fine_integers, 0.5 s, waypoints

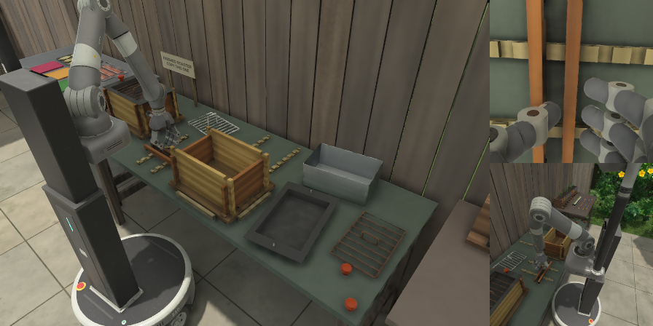R 401 30 71, 0 0 -100, 99 -12 0, 21, tips 0 -23 176, 30 21 178, 0 21 178, -30 21 178. Base. Camera -533 -1165 1016, 64 49 -59, 58 -81 -4
40130,2950,7074,-23501,-20838,-26,2088,0,-2326,17623,3034,2121,17796,0,2092,17790,-3034,2126,17824,0,0,0

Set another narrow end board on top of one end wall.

40147,2888,4134,-23496,-20845,-29,2106,0,-2319,17631,3034,2131,17791,0,2103,17785,-3034,2151,17817,4,0,1
